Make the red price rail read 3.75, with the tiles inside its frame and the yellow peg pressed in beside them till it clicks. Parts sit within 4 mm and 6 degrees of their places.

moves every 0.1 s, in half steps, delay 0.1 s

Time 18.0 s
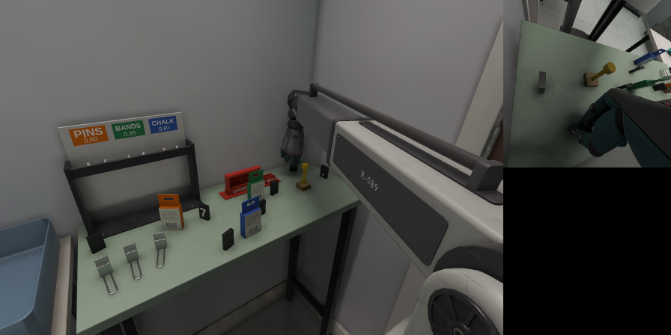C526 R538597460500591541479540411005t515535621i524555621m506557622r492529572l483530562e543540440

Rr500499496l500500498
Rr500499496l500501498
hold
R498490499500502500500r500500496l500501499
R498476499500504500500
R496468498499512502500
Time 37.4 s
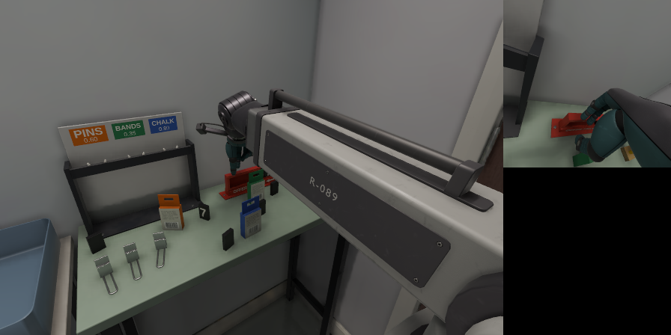C526 R482579412494600504509497600026t515527622i524568623m507568623r492532578l482532570e503533363

R425514419496540495500
R430518424494538494500
R443526438493534496500
R458534455493530496500
R477534476494520499500
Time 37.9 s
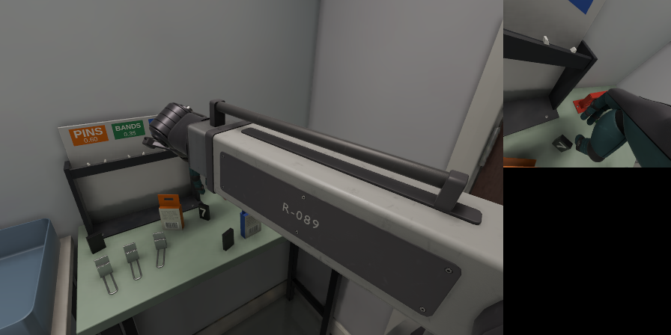C526 R466584392500600502541498591026t515527622i524568623m507568623r492532578l482532570e478535348

R492528494
R499518502497502501500
hold
R501502503
hold
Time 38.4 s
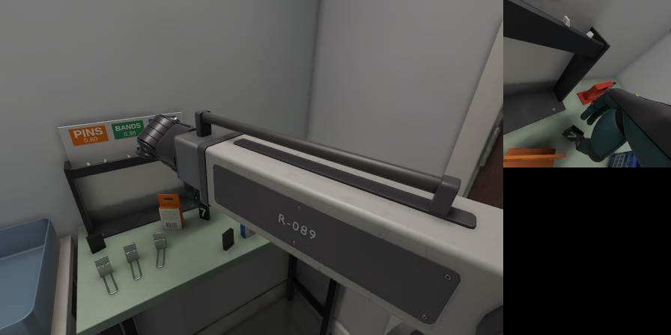C526 R463588390500600500547500588026t515527622i524568623m507568623r492532578l482532570e473540348

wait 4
R503500504
hold
hold
hold
R501510503500502500500t500503500i500495500m500497500
R501522503500504500500t500504500i500494499m500496500
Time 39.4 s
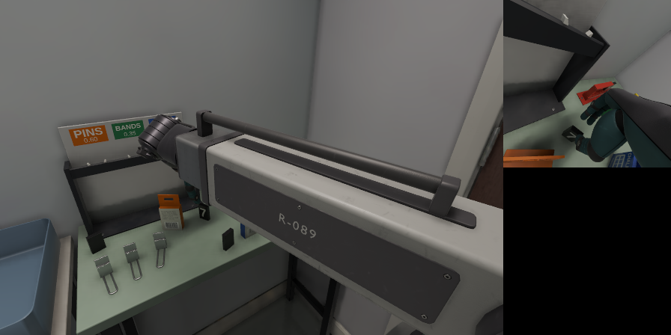C526 R464588390500600500547500588026t515527622i524568623m507568623r492532578l482532570e473540348

R501532503t500504500i500493499m500496500
R502534501t500504500i500495499m500496500
R502526501t500503500i500498500m500496500
R501518503t500503500i500499500m500496500
Rt500504500i500499500m500496500
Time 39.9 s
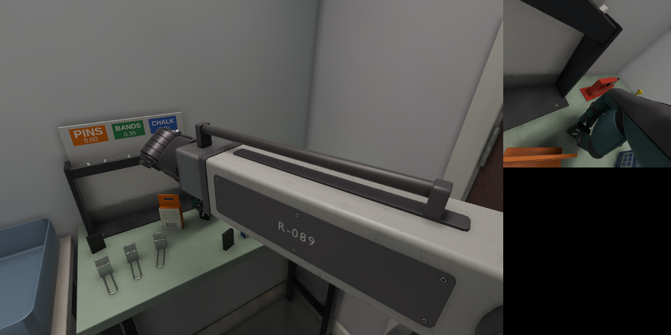C526 R464595390500600500549500587014t515532622i524560622m507562623r492532578l482532570e473545348

Rt500504500m500496500
R502500501t500504500i500498499m500495500
Rt500499500i500496499m500497500
Ri500501500m500501500
Rt500506498m499498499r500499499
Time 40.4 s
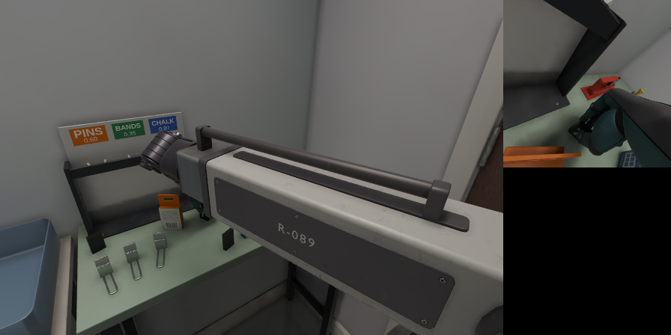C526 R464596390500600500549500587008t515535622i524558622m507557623r492532578l482532570e473546348

Rt501513496i499499500m499495498r500499496l501499497
Rt501516494i499495499m499492496
Rt501513495i499493498m500492496r500499496l502499496
Ri499492498m500491496r500499496l502500496
Ri499493498r500499496l502500496
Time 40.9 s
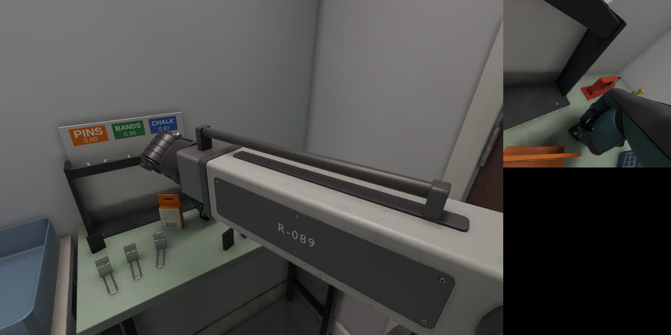C526 R464596390500600500549500587005t516538621i523559622m506557623r492531575l483531567e473546348

R501498503t500513495r500499496l501499496
R501484503r500499496l500499496
R503468504500496500500
R512456516500486500500t501514495i499495499r500499496l500500497
R527452530500476500500r500499496
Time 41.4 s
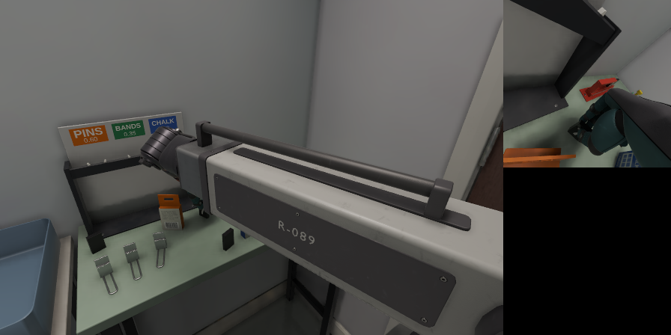C526 R464593390500600500548500588005t515537621i523558622m507556623r492529570l483530560e473544348

R542456548500468500500
R554460561500464500500r500500496l500501499
R562466567501462498500
R565468569501464498500
R569472571500462500500
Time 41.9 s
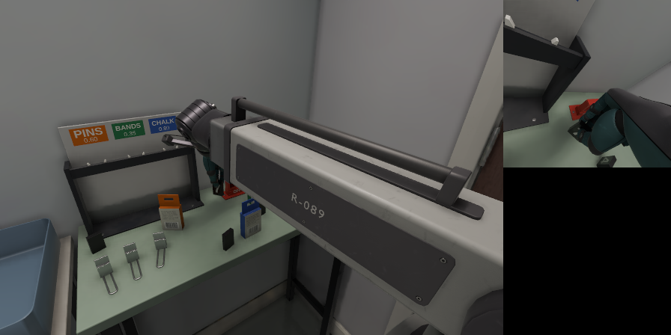C526 R475582402501600500522500598005t515537622i523558622m507556623r492528565l483531557e489535356

R569474571502462501500
R570476569502462501500
R572478568501464498500
R574480569501464498500
R572484568503462499500
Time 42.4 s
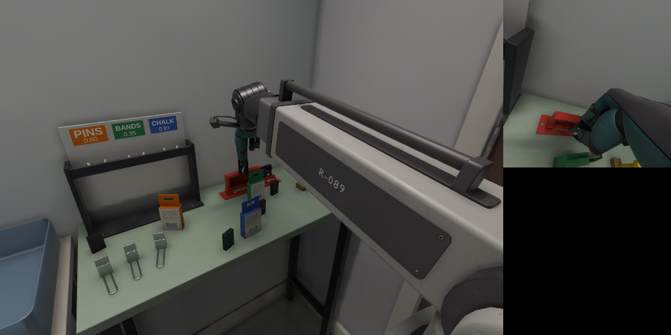C526 R493575420500600500488500599005t515537622i523558622m507556623r492528565l483531557e511529371

R572490568502462501500
R570494569500464500500
R566502567501464498500
R562512563503462499500
R547526548502466501500
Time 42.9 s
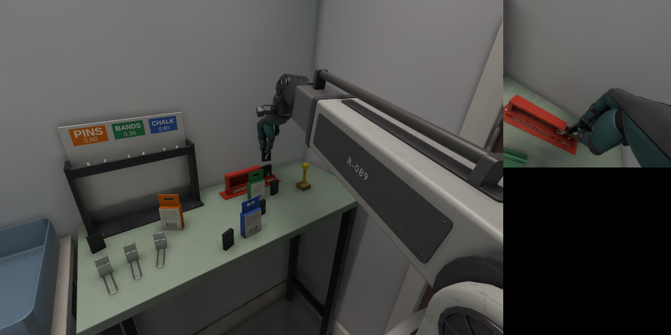C526 R511573438500600501456499590005t515537622i523558622m507556623r492528565l483531557e532527390

R532536533500472500500
R517538518500482500500
R505530507500492500500
R499516502
R499506502500498500500
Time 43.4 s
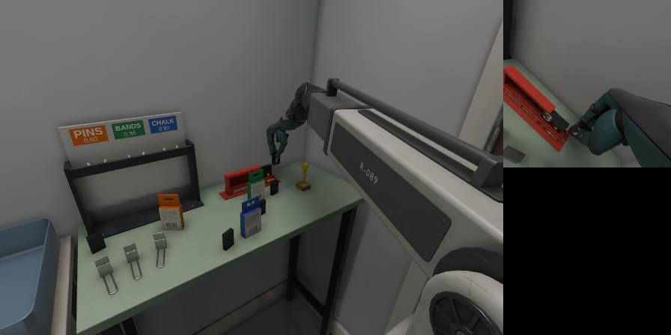C526 R519580446499600502438498578005t515537622i523558622m507556623r492528565l483531557e542533401

R499502502
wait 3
R500500500
hold
R498500499
hold
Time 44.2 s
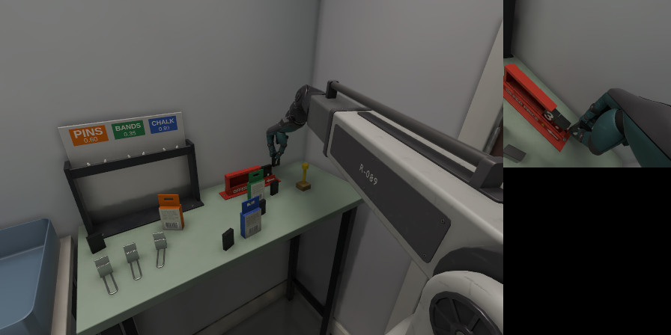C526 R519581446499600502437498578005t515537622i523558622m507556623r492528565l483531557e542534401

hold
hold
R499510502499502502500
R501520503498504504500
R501524503499504506500
R501524503
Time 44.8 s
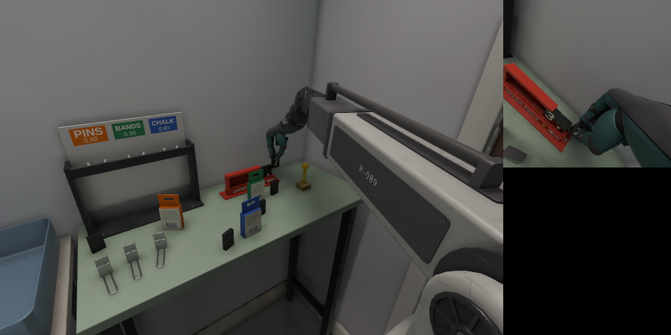C526 R518583446498600501438498579005t515537622i523558622m507556623r492528565l483531557e543536401

R499520502498500504500
R499512502499500502500
R496510500
R492510498
R488508493
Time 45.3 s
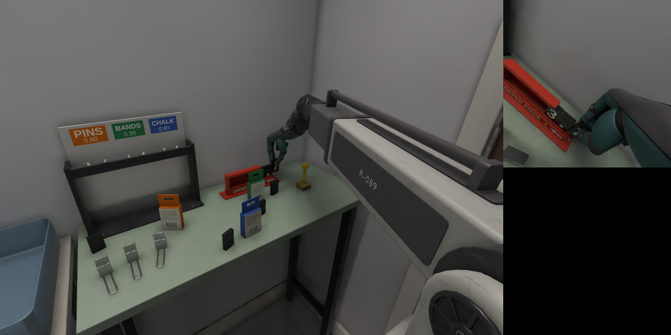C526 R518588446495600501439496579005t515537622i523558622m507556623r492528565l483531557e543540401

R484506491
R482506491
R481508490
R481506490
R484506491
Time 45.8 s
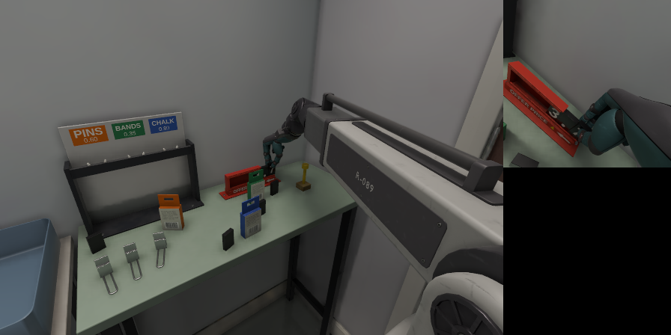C526 R514590444495600501439497579005t515537622i523558622m507556623r492528565l483531557e540541399

R488504493
R491504495
hold
hold
hold
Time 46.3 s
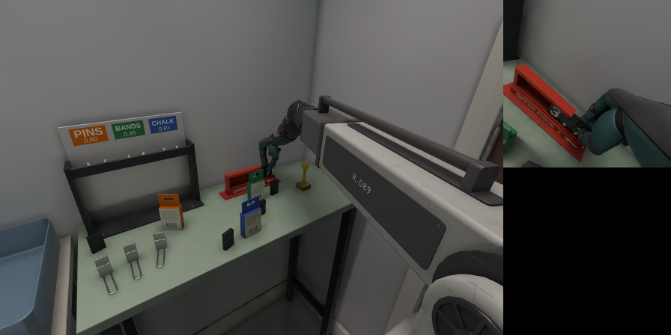C526 R511591442495600501439496579005t515537622i523558622m507556623r492528565l483531557e538542397

R497500501t501507498i500498500m499495498
R497502501t499500500i500499500m500501500r500500501
Rt500499500i500501500r500500501
Rr500500499
Rt500500499i500501501m500501500r500500499
R500498500t500499500i500502501m500501500
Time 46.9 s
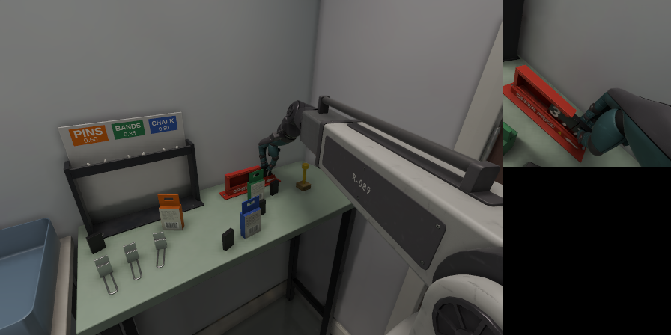C526 R511591442495600501439496579009t515535622i524559622m507558623r492528565l483531557e538543397

R498486499500498500500t500495500i500505501m500506500r500500501
R497470501500494500500t500492500i500508501m500510500r500500504l499501504
R494460499499484497500i500506500r499502509l500500508
R490456497501474494500l500500510
R482464488502466492500t500499500r499502507l500501508
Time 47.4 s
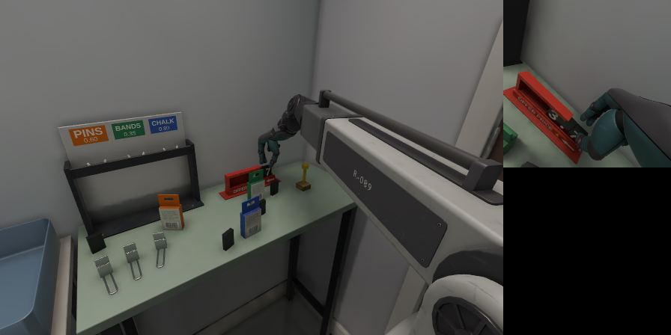C526 R511586441496600501435497576024t515528622i524567623m507567623r492529570l482532561e538538398

R474476477502462492500i500501500m499500500r500501503l500501506
R467486469502460492500r500501502l500501502
R466494466502462492500l500501502
R464498465502462492500r500500501l500500502
R462498461502462492500l500500502
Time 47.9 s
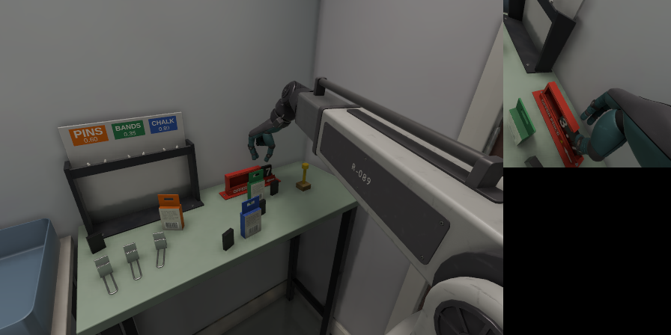C526 R504580435503600503414501551026t515527622i524568623m506568623r491531577l482532569e534532398

R462500461502462492500
R463502460504462493500
R464502461503462495500
R464502461505462496500
R462502461506462494500
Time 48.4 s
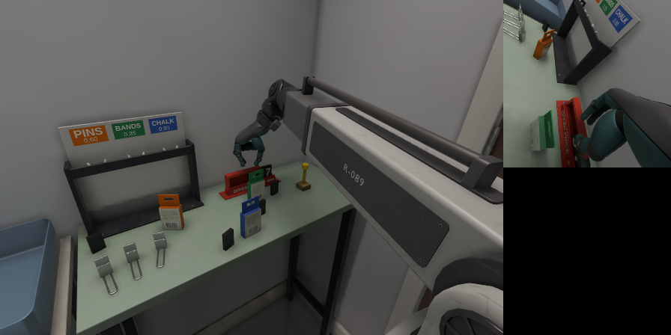C526 R495580425508599509402506519026t515527622i524568623m506568623r491531579l482532570e525531395

R463502460506462494500
R463500460505462496500
R464500461506462497500
R463500460506462497500
R463500460506460497500
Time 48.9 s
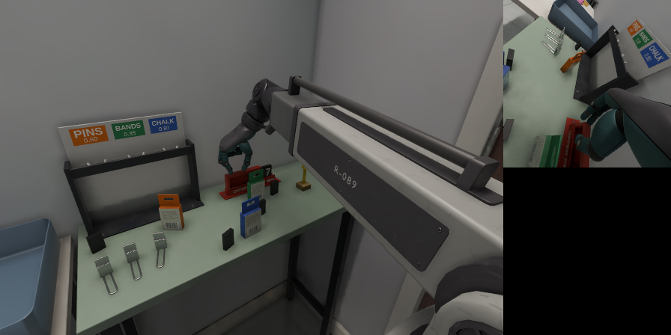C526 R485580414508598518402511485026t515527622i524568623m506568623r491531579l482532570e516530390

R463500460504462497500
R461498459504462497500
R462494461503462495500
R458490464501460494500
R454488466501460494500
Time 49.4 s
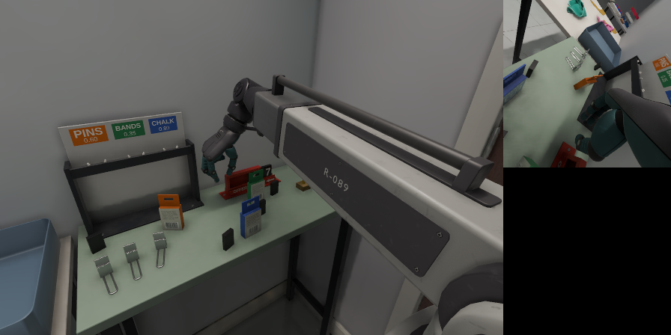C526 R475579403504597525413516453026t515527622i524568623m506568623r491531579l482532570e506529385

R453486468501462494500
R451486469499462493500
R448484470499462493500
R447482472499462493500
R447482472500462491500
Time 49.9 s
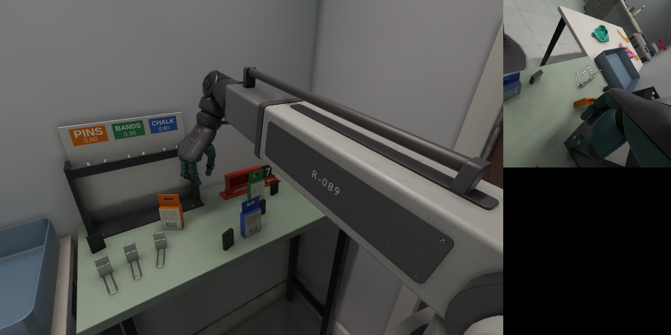C526 R462575394501596527436521426026t515527622i524568623m506568623r491531579l482532570e490525383

R447484472500462491500
R445486471500462491500
R446490469501464489500
R446496469503464490500
R446502469505462491500
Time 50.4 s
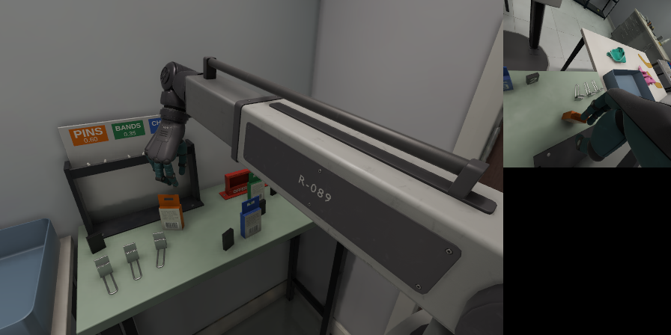C526 R448571386500596528467527409026t515527622i524568623m506568623r491531579l482532570e470520380

R446508469505462491500
R446514469505462491500
R448516470504462493500
R448518470506462494500
R448518470506462494500
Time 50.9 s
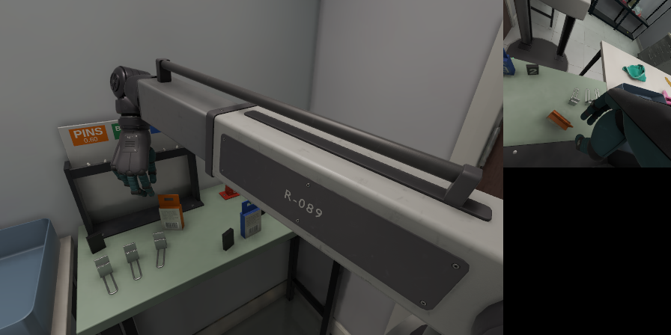C526 R434574378497595532502532405026t515527622i524568623m506568623r491531579l482532570e451522372

R450518471508462493500
R452518472508462493500
R452518472507462495500
R452516472507462495500
R452516472507462495500
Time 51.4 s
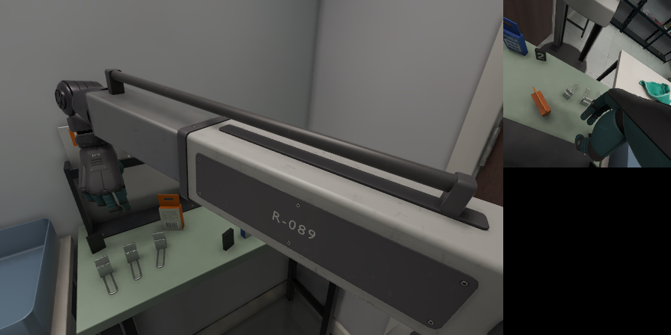C526 R421579370491593537536537414026t515527622i524568623m506568623r491531579l482532570e433525361

R453516473506462492500
R457518475506462492500
R460518477507464495500
R470520484507466495500
R479524489506470494500
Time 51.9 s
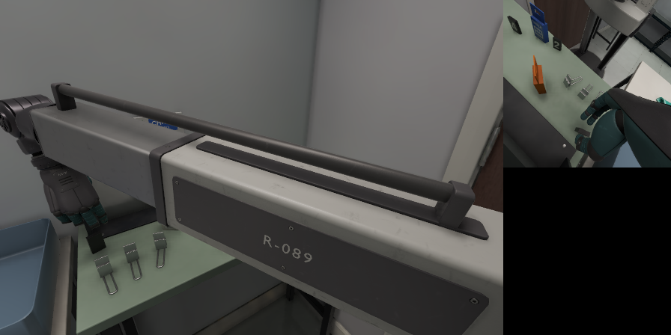C526 R408583362483591538564539434026t515527622i524568623m506568623r491531579l482532570e419530348

R491524495504482497500
R498520499
R502512501500498500500
R501506503
hold
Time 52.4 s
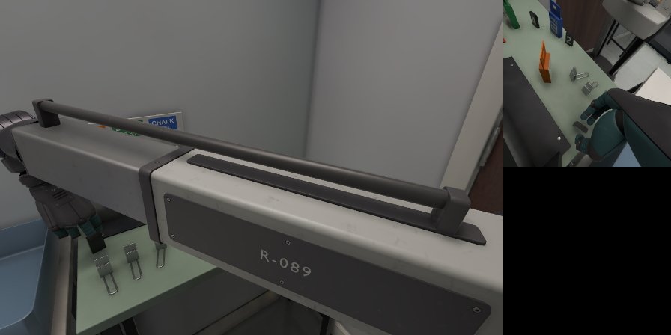C526 R405589360480590538574540446026t515527622i524568623m506568623r491531579l482532570e416535344

hold
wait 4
R503498504
hold
hold
hold
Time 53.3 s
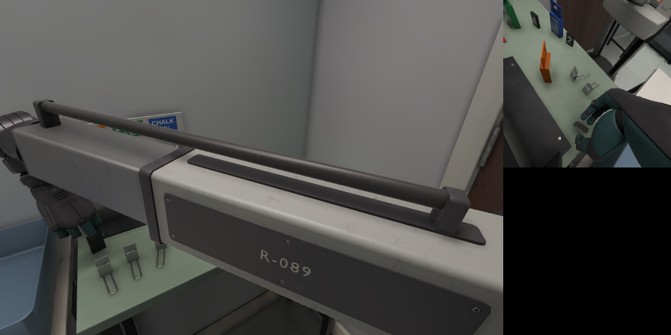C526 R406589361480590538574539446026t515527622i524568623m506568623r491531579l482532570e416535344

R503510499t500503500i500497500m500496500
R504522497502498501500t500505500i500495500m500494500
R503530499i500495500m500494500
R502532501t500504500i500494499m500494499
R502526501t500504500i500495499m500494500
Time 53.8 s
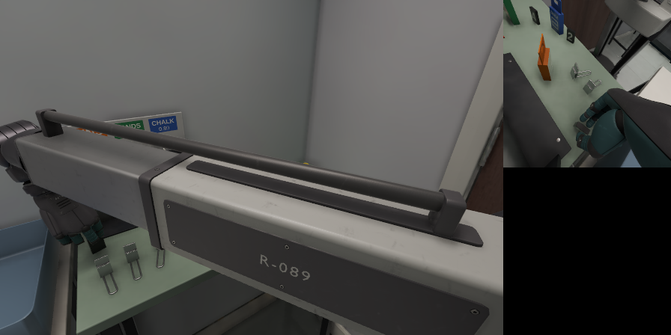C526 R406593360479590539574540447016t515531622i524563623m506562623r491531579l482532570e416538343

R502518501t500504500m500495500
Rt500504500m500495500
R501504503t500499500m500501500
hold
hold
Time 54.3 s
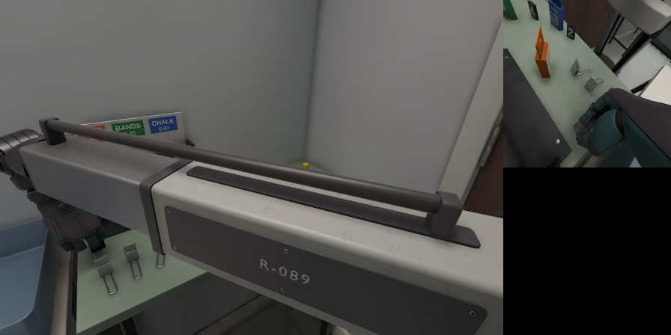C526 R406597360479590539574540447011t515532623i524559622m506558623r491531579l482532570e417542343

Ri500502501
Rt500508498m500496499r500500498
Rt501513496i499498500m500493498r500499496l501500497
Rt502517494i499495498m500491496l502499496
Rt501513495i499494498r500499496
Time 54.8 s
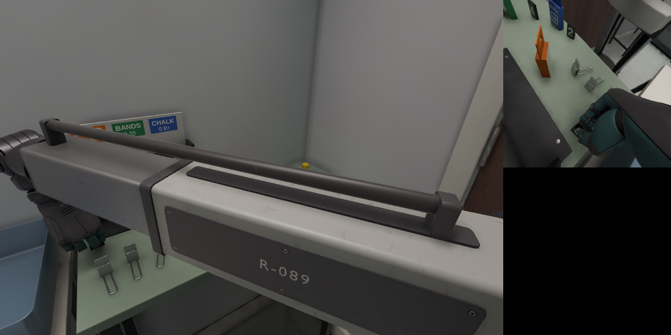C526 R406597360479590539574540447007t516537621i523561623m506557623r492531577l482532568e417542343

Ri499493499m499491496r500499496l501499496
Rr500499496l501499496
R500496500r500499496l501499496
R501484503497502501500r500499496l501500496
R503468504497504501500r500499496
